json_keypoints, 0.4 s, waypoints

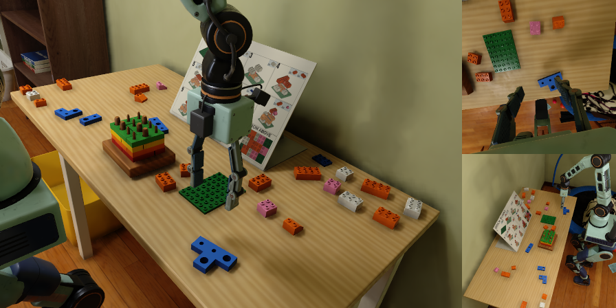R 348 -156 130, -1 0 -100, 12 -99 -1, 78. Base. Camera -1 -557 539, 59 61 -53, 75 -66 7
{"arm": {"points": [349.1, -156.3, 250.1, 342.1, -107.2, 130.4, 354.1, -204.3, 129.8]}, "base": [0.0, 0.0, 0.000]}

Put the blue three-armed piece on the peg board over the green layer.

{"arm": {"points": [344.5, -190.7, 198.6, 328.4, -129.5, 79.1, 358.0, -250.6, 78.1]}}
